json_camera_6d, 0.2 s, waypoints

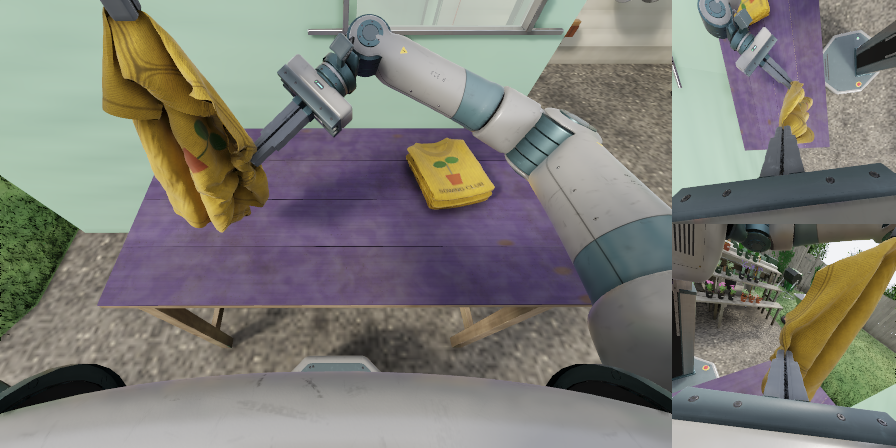R -135 -114 477, -72 69 1, -69 -72 8, 2. L -220 -227 292, 0 37 93, 0 93 -37, 2. Base. Head 0 58. Camera 651, 0 -53 -85
{"right": {"position": [-0.135, -0.114, 0.477], "rotation": [-0.063, -0.045, -0.997, -0.689, -0.721, 0.076], "gripper": 0.002}, "left": {"position": [-0.220, -0.227, 0.292], "rotation": [1.000, -0.004, 0.000, 0.004, 0.928, -0.372], "gripper": 0.002}, "base": [0.000, 0.000, 0.000], "head": [0.000, 1.011]}

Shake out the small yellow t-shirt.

{"right": {"position": [-0.112, -0.120, 0.468], "rotation": [-0.162, -0.021, -0.987, -0.671, -0.730, 0.126], "gripper": 0.000}, "left": {"position": [-0.222, -0.225, 0.294], "rotation": [1.000, -0.001, -0.013, -0.003, 0.928, -0.373], "gripper": 0.000}, "base": [0.000, 0.000, 0.001], "head": [0.000, 1.011]}
